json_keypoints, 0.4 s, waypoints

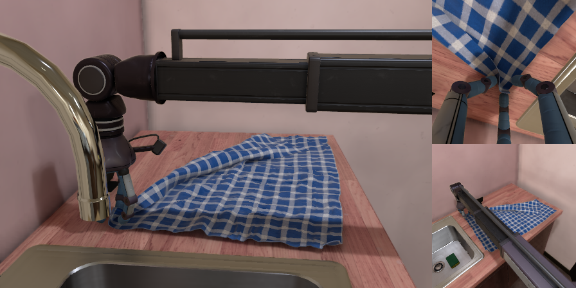R 582 -673 23, 0 1 -100, 79 61 0, 30, tips 0 -22 147, 20 11 147, -20 11 147. Camera 896 -37 369, -63 -71 -30, -75 66 -1
{"arm": {"points": [582.3, -673.6, 143.4, 562.4, -688.1, 23.4, 601.5, -657.7, 23.4], "thumb": [0.0, -22.4, 146.7], "index": [20.1, 11.3, 146.6], "middle": [-19.8, 11.3, 146.9]}}

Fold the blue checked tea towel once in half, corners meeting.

{"arm": {"points": [582.3, -673.6, 143.4, 568.3, -683.6, 23.4, 595.6, -662.3, 23.4], "thumb": [0.0, -14.3, 146.7], "index": [14.1, 8.7, 146.6], "middle": [-12.0, 6.7, 147.0]}}
